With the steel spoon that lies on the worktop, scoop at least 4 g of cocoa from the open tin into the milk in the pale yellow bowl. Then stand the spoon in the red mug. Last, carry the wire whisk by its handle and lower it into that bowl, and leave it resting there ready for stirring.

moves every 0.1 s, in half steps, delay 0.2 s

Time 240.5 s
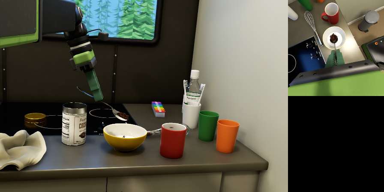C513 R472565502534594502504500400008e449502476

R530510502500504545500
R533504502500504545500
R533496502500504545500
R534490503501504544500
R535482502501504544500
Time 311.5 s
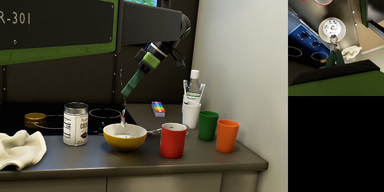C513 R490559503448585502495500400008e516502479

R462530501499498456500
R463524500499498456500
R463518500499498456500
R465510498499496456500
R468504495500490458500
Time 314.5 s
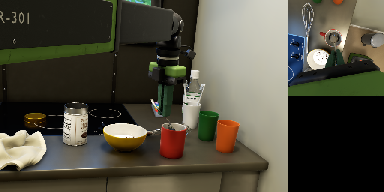C513 R523569491501600501565500424008e513502467

R511494509490500513500
R506496506494500508500
R503498503496500504500
R501498501
hold
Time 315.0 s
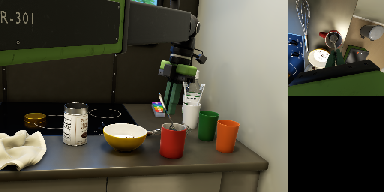C513 R526568494488599490565500424008e524502478

hold
R500500500
R500510500e501510499
R500526500e501528499
R500544500e500542497
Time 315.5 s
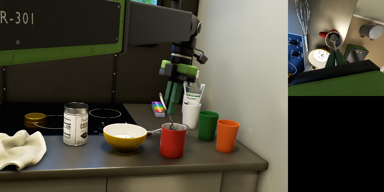C513 R526568494487598489565500424008e525502479

R501550501e501550499
R501546501e500546500
R500528500e501530499
hold
hold
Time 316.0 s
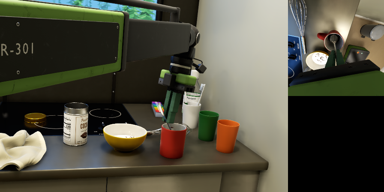C513 R526576494487598489565500424008e525510479

hold
R500500500500500500526
hold
hold
hold
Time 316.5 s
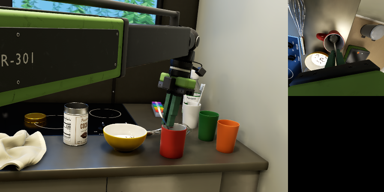C513 R526578494487598489565500424016e525512479

hold
hold
R506502503501500499500
R510502507503500497500
R518504513507502493500
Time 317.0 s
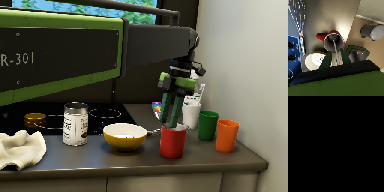C513 R526578494487599489565500424034e525512479

R525504520509502489500
R535504530513502485500
R546504539516502479500
R558502547520502475500
R565496554524502471500
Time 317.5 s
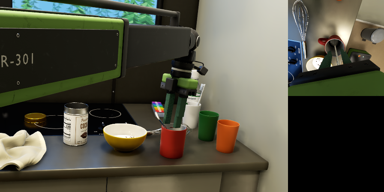C513 R530579498493600494565500424034e525512479

R570490560527500468500
R573484563529500466500
R570476566529500466500
R556472568529502469500
R509474569526510478500
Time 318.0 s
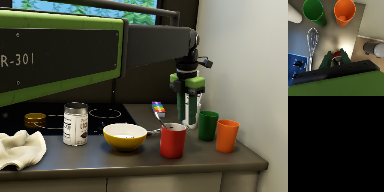C513 R545578510515598512564500423034e525512479

R457480567521520490503
R412490561516528502500
R393498551511532506500
R386502541508532509500
R389504536507530510500
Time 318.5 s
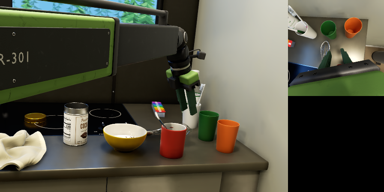C513 R544573525530592526556505417037e515512484

R401502530507526510500
R414502523506524509503
R429502516504520507500
R443500511503516506500
R462500507501510504500
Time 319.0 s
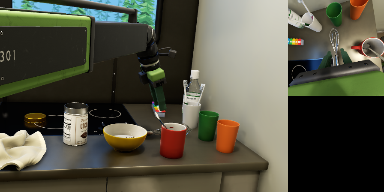C513 R520574533530592525535514407038e494512492

R476500504503506503500
hold
R496500501
hold
hold
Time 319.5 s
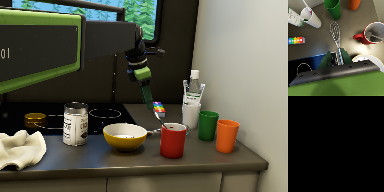C513 R512574534529593524526516405040e487512494

hold
R500502500
R500510500e499508501
R500522500e499522501
R500538500e500536503
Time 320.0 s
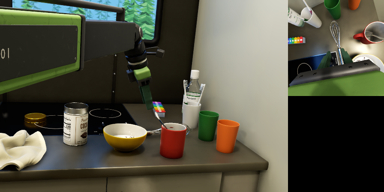C513 R512574535529593524527517405040e487512494

R500554500e504548504
R500568500e507552504
R500568500e506554503
R500564500e504554501
R500564500e503552500
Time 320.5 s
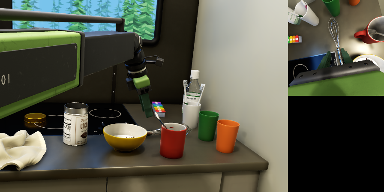C513 R511583535528593524526516405040e487520494

R500564500e500552500
R500562500e500552500
R500558500e499552501
R500546500e494550497
R500528500e496530499
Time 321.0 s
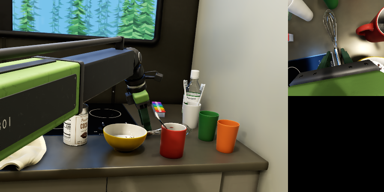C513 R511595534528593523526516405040e488533494

hold
hold
hold
hold
R500500500500500500460
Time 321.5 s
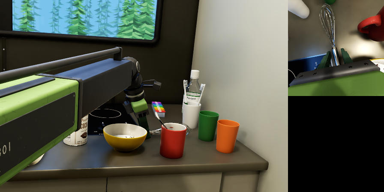C513 R511601534529592524527517405040e487539494

hold
hold
hold
hold
hold
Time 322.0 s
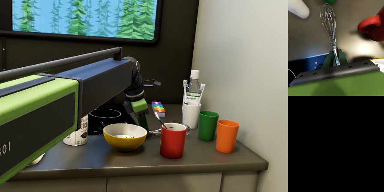C513 R511601535529592524527517405020e487539494

R500498500
R500490500e501490501
R500476500e501476501
R500462500e501462501
R501448499e499454499
